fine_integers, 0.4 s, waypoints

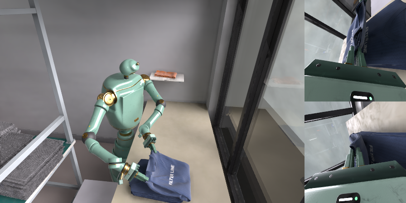R 601 -466 961, 83 34 -44, -41 -18 -90, 7. L 512 -242 955, 81 -50 -31, -45 -20 -87, 8. Base. Camera 1044 -1052 1877, -50 73 -47, 82 57 1
60076,-46612,96115,-17637,11663,-7387,711,51208,-24187,95478,-15154,17205,-15938,770,0,0,0

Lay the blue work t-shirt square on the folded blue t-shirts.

56112,-48350,92745,-17675,11513,-7088,630,47460,-25716,91969,-14821,17262,-16099,718,5,-5,-4
